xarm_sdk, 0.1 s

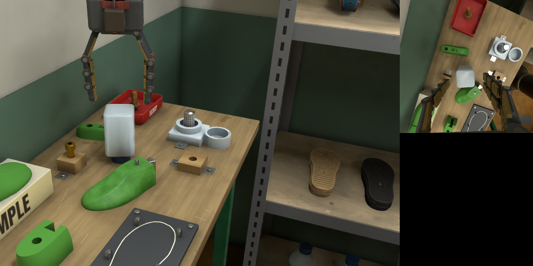R 710 -269 147, -1 -2 -100, -100 -3 1, 88. Camera 633 477 465, -9 -88 -47, -100 7 6
arm.set_servo_cartesian([710.2, -269.1, 147.3, 179.7, -1.1, -88.6])
arm.set_gripper_position(564)

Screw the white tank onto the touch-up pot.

arm.set_servo_cartesian([714.0, -267.3, 147.1, 180.0, -0.1, -88.8])
